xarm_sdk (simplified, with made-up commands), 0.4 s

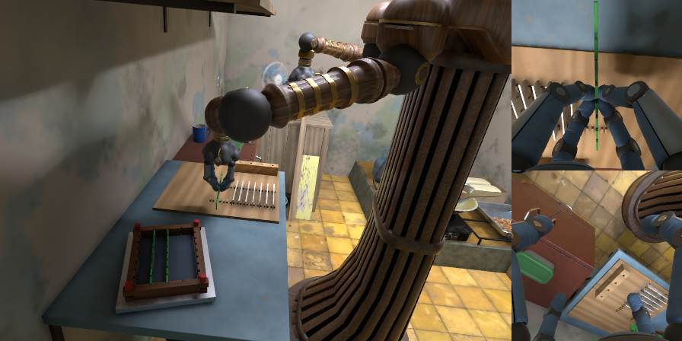R 372 -412 298, 0 0 -100, 0 100 0, 157, tips 0 -89 179, 89 0 179, 0 88 179, -88 0 179. L 572 167 105, 0 0 -100, 53 85 0, 6, tips 0 13 178, 13 -1 178, 1 -13 178, -12 1 178. Base. Camera 262 1150 665, 17 -89 -43, -97 -22 8
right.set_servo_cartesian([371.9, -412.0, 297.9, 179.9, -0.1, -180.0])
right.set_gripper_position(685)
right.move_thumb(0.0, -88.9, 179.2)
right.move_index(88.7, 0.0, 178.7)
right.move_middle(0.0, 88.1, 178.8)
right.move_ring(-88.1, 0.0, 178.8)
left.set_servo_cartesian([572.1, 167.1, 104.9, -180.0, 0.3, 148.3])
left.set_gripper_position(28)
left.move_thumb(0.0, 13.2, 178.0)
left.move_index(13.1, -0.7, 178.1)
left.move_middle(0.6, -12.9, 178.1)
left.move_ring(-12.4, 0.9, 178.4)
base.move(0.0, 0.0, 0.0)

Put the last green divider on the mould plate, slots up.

right.set_servo_cartesian([371.9, -412.3, 297.5, 179.9, -0.1, -180.0])
right.move_thumb(0.0, -89.3, 179.6)
right.move_index(89.1, 0.0, 178.7)
right.move_middle(0.0, 88.4, 178.7)
right.move_ring(-88.4, 0.0, 178.7)
left.set_servo_cartesian([574.3, 288.1, 103.9, -180.0, 0.0, 153.5])
left.set_gripper_position(0)
left.move_thumb(0.0, 7.1, 174.6)
left.move_index(3.0, 1.2, 172.9)
left.move_middle(-0.6, -2.5, 172.1)
left.move_ring(-1.5, -0.4, 171.8)
base.move(0.0, -0.1, 0.0)
